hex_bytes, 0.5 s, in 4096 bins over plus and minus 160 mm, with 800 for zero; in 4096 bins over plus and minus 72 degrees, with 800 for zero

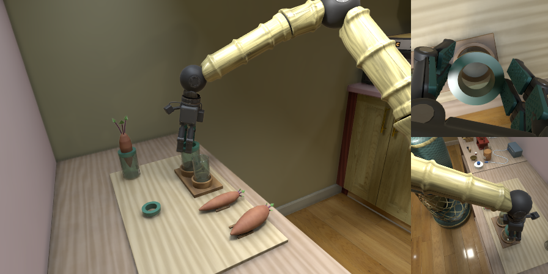R -98 394 872, -20 98 2, 6 0 100, 71. Camera 532, -3 39 92, 100 7 0

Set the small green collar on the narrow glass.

7FC8038168008008002E7
